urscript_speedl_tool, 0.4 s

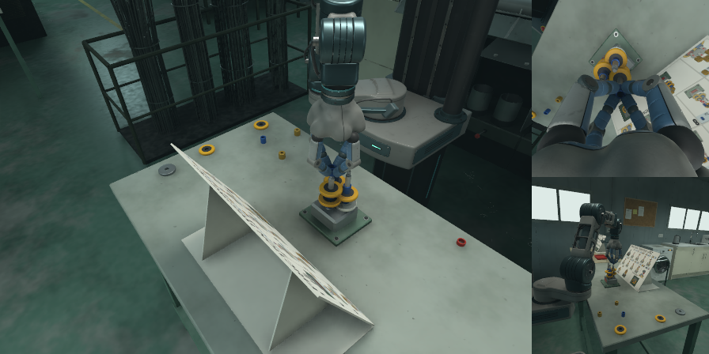R 109 475 577, 0 100 0, -80 0 -60, 12, tips 0 -16 156, 16 0 156, 0 15 156, -15 0 156. Base. Camera 1503, -4 65 76, 100 6 0

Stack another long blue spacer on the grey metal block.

speedl(in_tool([0.000, 0.000, 0.050, 0.00, 0.00, 0.00]), a=5)
rq_move(254)
set_thumb([0.000, 0.000, 0.000])
set_index([0.000, 0.000, 0.000])
set_middle([0.000, 0.000, 0.000])
set_ring([0.000, 0.000, 0.000])
set_base([0.000, 0.000, 0.000])
